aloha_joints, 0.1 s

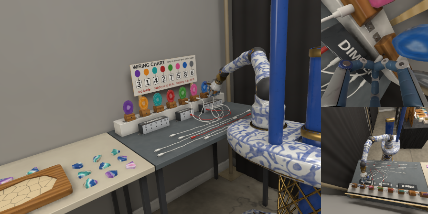R joints 52 62 43 67 -34 27 51, 723 -311 927, 62 -4 -78, 32 -90 30, 0, tips 0 -8 134, 5 3 131, -7 7 135. Torso joints 543. Base. Camera -491 943 1347, 81 -52 -26, -56 -82 -11
[0.913, 1.086, 0.744, 1.176, -0.599, 0.467, 0.891, 0.00, 0.000, -0.008, 0.134, 0.005, 0.003, 0.131, -0.007, 0.007, 0.135, 0.543, 0.000, 0.000, 0.000]

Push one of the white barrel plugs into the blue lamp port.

[0.894, 1.104, 0.743, 1.137, -0.598, 0.482, 0.886, 0.04, 0.000, 0.007, 0.122, -0.010, -0.005, 0.118, 0.012, -0.007, 0.116, 0.543, 0.000, 0.000, 0.000]
